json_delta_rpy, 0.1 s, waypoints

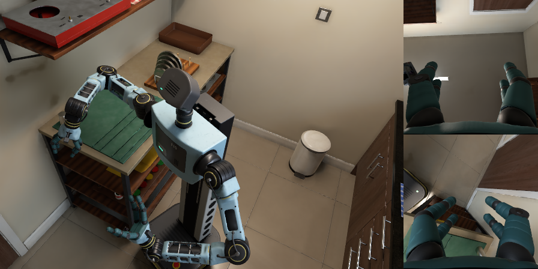R 424 -328 1103, 40 -4 -91, 74 -58 35, 50, tips 19 -33 131, 19 33 131, -19 33 131, -19 -33 131. L 410 133 1190, 23 -45 86, 90 43 -2, 112, tips 19 66 131, 19 -66 131, -19 -66 131, -19 66 131. Base. Camera 625 627 2128, -51 -47 -72, -74 66 10

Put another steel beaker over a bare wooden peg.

{"right": {"position": {"x": -35.8, "y": -106.9, "z": -28.7}, "rotation": {"roll": 2.5, "pitch": 5.6, "yaw": -13.7}, "grip": 0.46, "thumb": {"thumb_x": -0.2, "thumb_y": -0.8, "thumb_z": 0.0}, "index": {"index_x": 0.0, "index_y": 0.2, "index_z": 0.1}, "middle": {"middle_x": 0.0, "middle_y": 0.6, "middle_z": 0.1}}, "left": {"position": {"x": 1.2, "y": 0.9, "z": -0.5}, "rotation": {"roll": 0.0, "pitch": 0.2, "yaw": 0.0}, "thumb": {"thumb_x": 0.0, "thumb_y": 0.1, "thumb_z": 0.0}, "index": {"index_x": 0.0, "index_y": -0.1, "index_z": 0.0}, "middle": {"middle_x": 0.0, "middle_y": -0.1, "middle_z": 0.0}, "ring": {"ring_x": 0.0, "ring_y": 0.1, "ring_z": 0.0}}, "base": {"forward": -0.3, "left": -0.1, "turn_left": 0.0}}
